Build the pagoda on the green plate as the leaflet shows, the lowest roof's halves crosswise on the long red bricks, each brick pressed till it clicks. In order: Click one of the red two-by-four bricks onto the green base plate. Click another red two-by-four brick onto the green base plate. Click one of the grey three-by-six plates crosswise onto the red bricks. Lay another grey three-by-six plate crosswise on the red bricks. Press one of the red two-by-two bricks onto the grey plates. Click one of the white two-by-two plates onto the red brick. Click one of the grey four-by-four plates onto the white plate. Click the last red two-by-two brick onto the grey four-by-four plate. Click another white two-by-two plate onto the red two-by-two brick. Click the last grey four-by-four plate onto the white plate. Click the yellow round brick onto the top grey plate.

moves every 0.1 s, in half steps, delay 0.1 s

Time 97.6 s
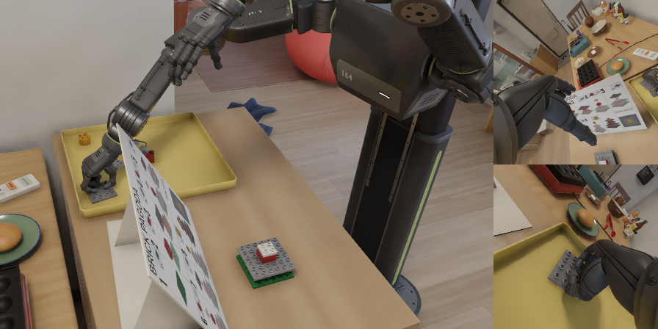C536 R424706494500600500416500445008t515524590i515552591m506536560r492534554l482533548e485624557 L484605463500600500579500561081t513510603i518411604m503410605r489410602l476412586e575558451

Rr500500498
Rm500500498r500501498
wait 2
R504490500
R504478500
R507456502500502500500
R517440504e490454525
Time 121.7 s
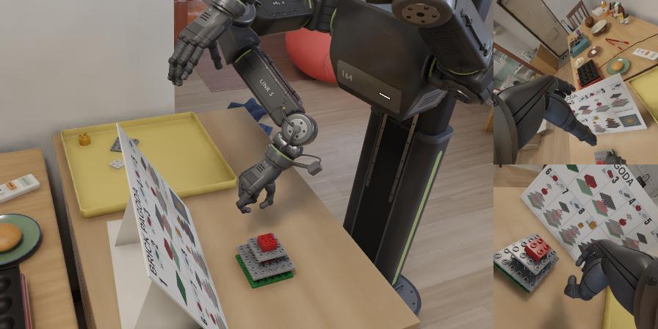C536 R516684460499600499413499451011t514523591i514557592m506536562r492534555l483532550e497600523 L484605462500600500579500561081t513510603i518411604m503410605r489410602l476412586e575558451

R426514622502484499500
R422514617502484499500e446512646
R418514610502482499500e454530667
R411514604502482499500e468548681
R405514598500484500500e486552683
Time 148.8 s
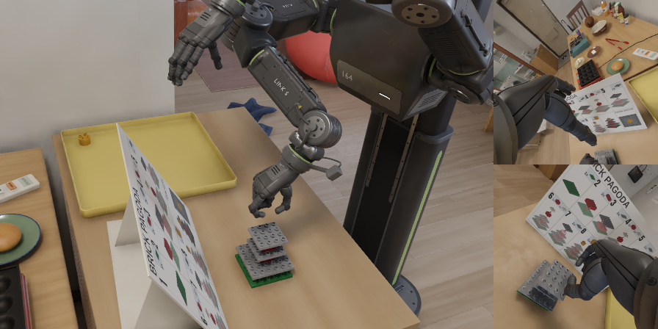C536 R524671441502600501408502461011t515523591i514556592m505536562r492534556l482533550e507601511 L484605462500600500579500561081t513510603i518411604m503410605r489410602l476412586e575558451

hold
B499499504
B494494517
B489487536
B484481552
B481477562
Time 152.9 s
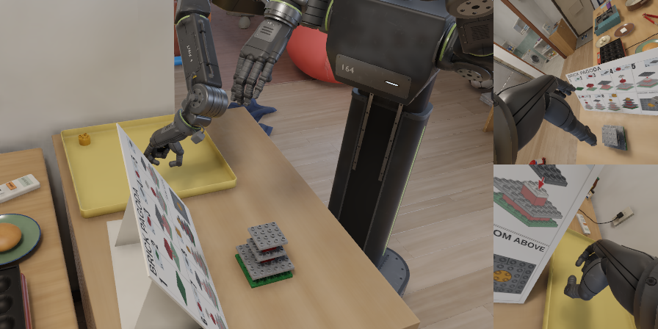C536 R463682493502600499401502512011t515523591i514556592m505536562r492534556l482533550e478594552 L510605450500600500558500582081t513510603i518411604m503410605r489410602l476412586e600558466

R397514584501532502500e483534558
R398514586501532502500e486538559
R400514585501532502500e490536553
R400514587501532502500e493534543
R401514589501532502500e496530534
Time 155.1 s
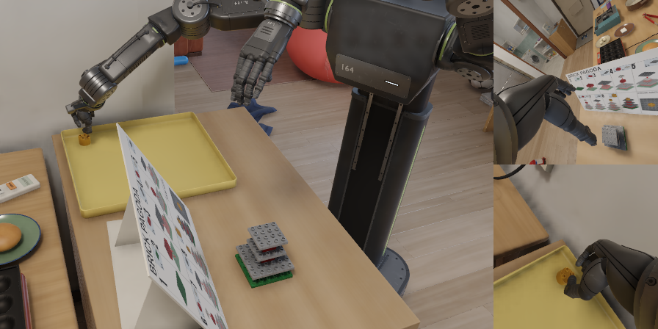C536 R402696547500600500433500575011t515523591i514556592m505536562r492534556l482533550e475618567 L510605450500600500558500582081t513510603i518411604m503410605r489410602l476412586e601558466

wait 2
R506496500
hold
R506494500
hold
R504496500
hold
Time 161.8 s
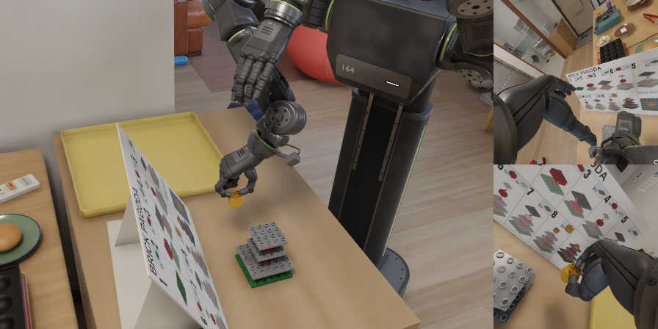C536 R508673454499600500404499471007t514525590i515552592m505537557r492534551l482534547e498589520 L510605450500600500558500582081t513510603i518411604m503410605r489410602l476412586e600558466

R588496428497486499500
R567508445498488501500
R547518461498490501500
R525522480
R512520493
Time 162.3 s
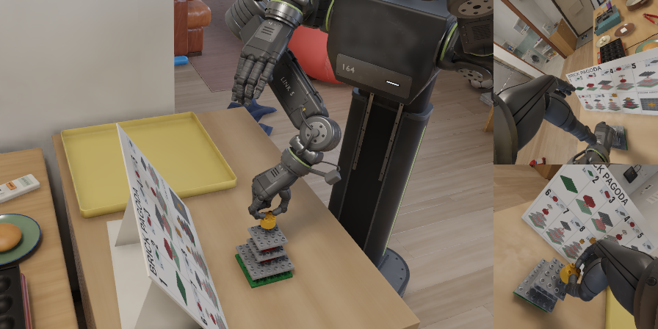C536 R523674441500600500407500463007t514525590i515552592m505537557r492534551l482534547e511594508 L510605450500600500558500582081t513510603i518411604m503410605r489410602l476412586e600558466

hold
hold
R501502502
R501500502
hold
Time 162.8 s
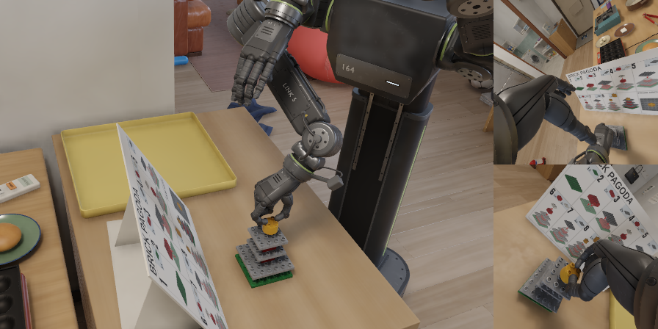C536 R524677441500600500407500462007t514525590i515552592m505537557r492534551l482534547e512596507 L510605450500600500558500582081t513510603i518411604m503410605r489410602l476412586e600558466

hold
hold
hold
R499500503
hold
R499500503
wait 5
R503502501
R503508501
R503510501
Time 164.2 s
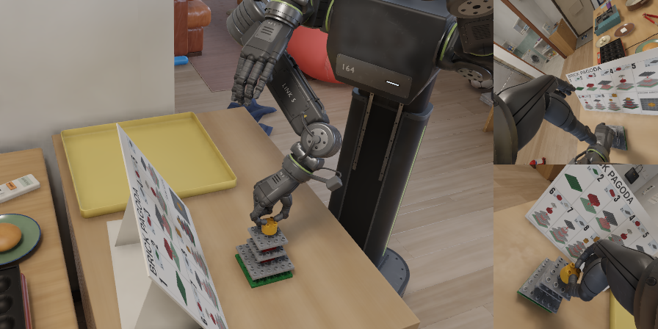C536 R524677441500600500407500462007t514525590i515552592m505537557r492534551l482534547e512596507 L510605450500600500558500582081t513510603i518411604m503410605r489410602l476412586e600558466

R501510502
R499508503
R497508503
R497512503
R501514502
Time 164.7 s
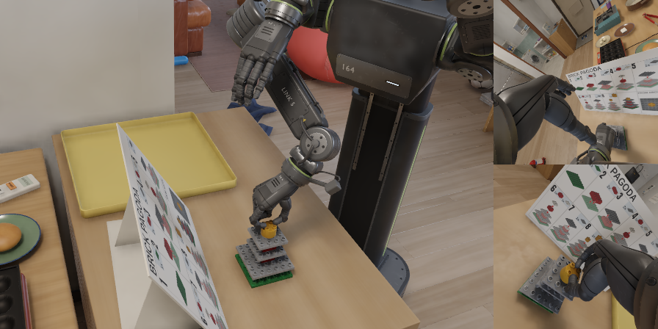C536 R523679441500600500407500462007t514525590i515552592m505537557r492534551l482534547e512598507 L510605450500600500558500582081t513510603i518411604m503410605r489410602l476412586e600558466

R503518501
R503522501
R503520501
hold
hold
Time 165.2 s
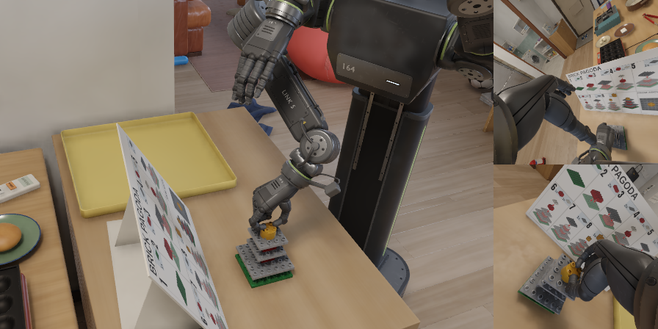C536 R524681441499600499407499462007t514525589i515552590m505537557r492534551l482534547e512599507 L510605450500600500558500582081t513510603i518411604m503410605r489410602l476412586e600558466

hold
R501506502e506496498
R501498502t500503500l500500499e504494499
R501496502t500501501i500499501m500499501r500500501l500499500
Rt501499501i500502501m500499503r500500502l500499502
Rt500498500i499504500m500500505r500499504
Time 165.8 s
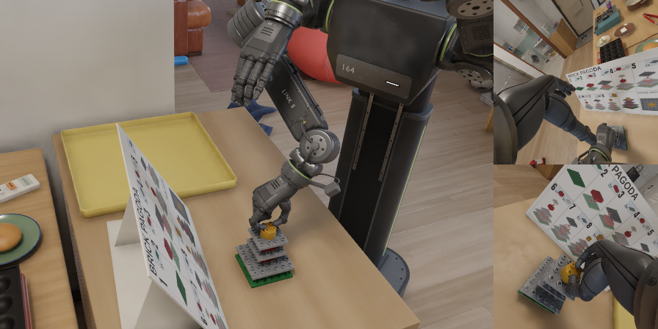C536 R524680441500600500407500462007t514525590i515552591m505537558r492534552l482533546e513598507 L510606450500600500558500582081t513510603i518411604m503410605r489410602l476412586e600559466

Rt500498500i499505500m500500504l501499502
Rt500498500r500500502l500500501
Rl500500501
R501490502l500500501
R501478502
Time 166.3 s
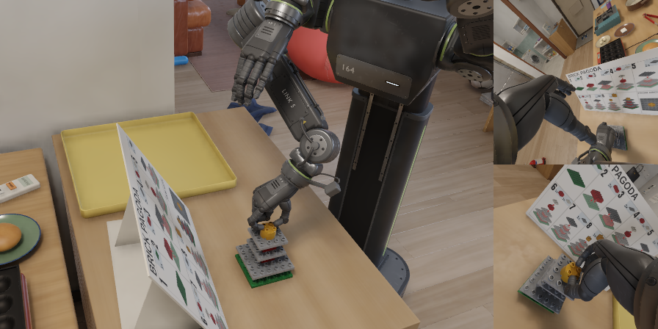C536 R524680441500600500407500462012t514522590i514557591m505536562r492534555l482533549e512598507 L510605450500600500558500582081t513510603i518411604m503410605r489410602l476412586e600558466

R498458505
R493444511t500497500i500503500
R476446533t499492500i499508501
R458456552t499492500i499508500e452458544
R445466568t499493500i499506500e444456555
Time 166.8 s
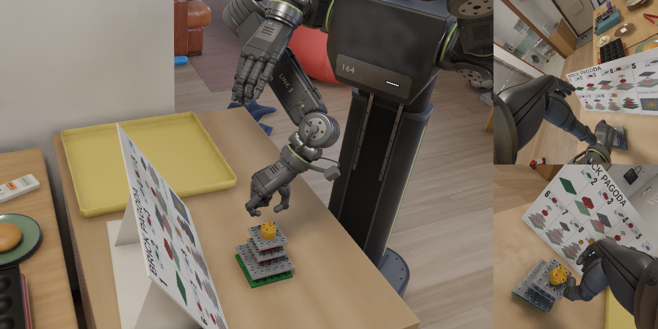C536 R521672444499600499407499462019t514518590i514562592m505536562r492534555l482532550e510593509 L510605450500600500558500582081t513510603i518411604m503410605r489410602l476412586e600558466

R438472575e442462561
R440476574502500499500t500499500e445464564
R445478570
R457484557
R469490542
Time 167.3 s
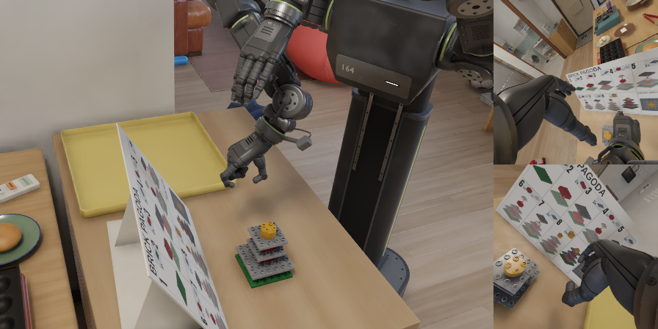C536 R509666458500600499407500462025t513513590i513566591m505536562r492534555l482532550e498584522 L510605450500600500558500582081t513510603i518411604m503410605r489410602l476412586e600558466

R481496524
R490498512
hold
hold
hold
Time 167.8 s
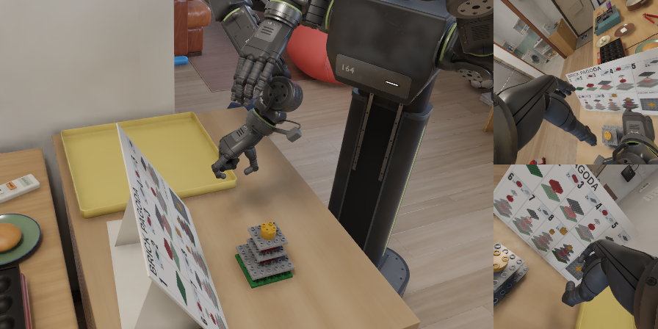C536 R505665463500600500407500462025t513513590i513566591m505536562r492534555l482532550e494583528 L510605450500600500558500582081t513510603i518411604m503410605r489410602l476412586e600558466

hold
hold
hold
hold
hold
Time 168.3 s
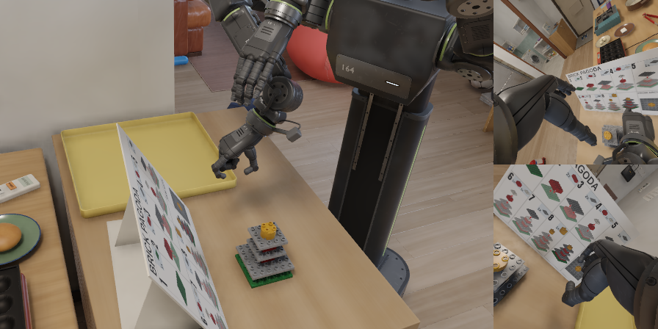C536 R505665463500600500407500462025t513513590i513566591m505536562r492534555l482532550e494583528 L510605450500600500558500582081t513510603i518411604m503410605r489410602l476412586e600558466

hold
hold
hold
hold
hold
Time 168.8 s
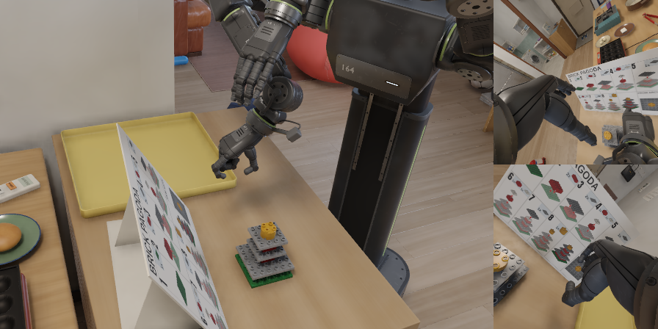C536 R505665463500600500407500462025t513513590i513566591m505536562r492534555l482532550e494583528 L510605450500600500558500582081t513510603i518411604m503410605r489410602l476412586e600558466

done
